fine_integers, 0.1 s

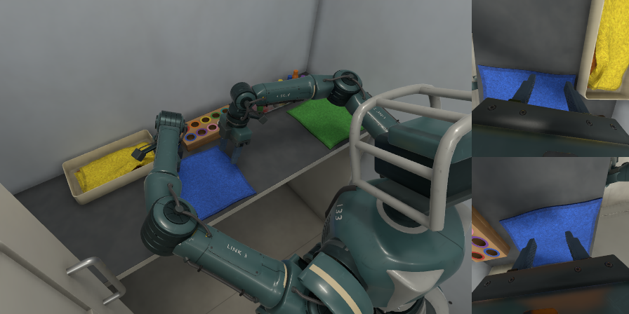R 513 35 88, 5 26 -96, -98 18 -1, 58. L 586 236 86, 17 22 -96, 95 -29 11, 57. Base. Camera 26 445 781, 49 -45 -75, -68 -73 -2
51250,3529,8754,-18718,22447,2451,5769,58598,23610,8649,-24328,-18279,-4198,5687,0,0,0

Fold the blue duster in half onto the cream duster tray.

51294,3627,7352,-18745,22491,2475,5769,56257,22943,7186,-23361,-18782,-3455,5687,0,-2,0
